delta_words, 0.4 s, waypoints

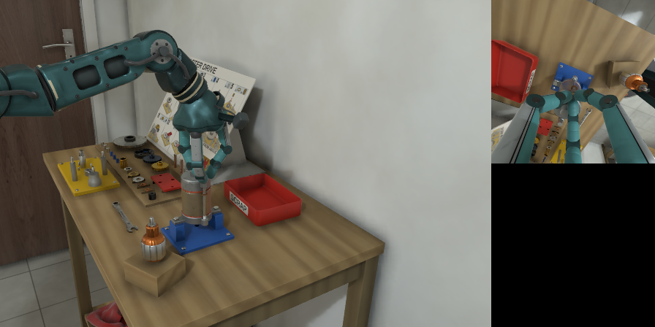R -71 337 750, 5 100 3, -91 5 -41, 5, tips 0 -11 151, 10 6 152, -9 5 151. Base. Camera 494, 1 39 92, 100 -2 0

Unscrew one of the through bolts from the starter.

R up 3 tipaway 2 cw 43 tipleft 1 open 7t500497501i503502501m497502501 B500500500
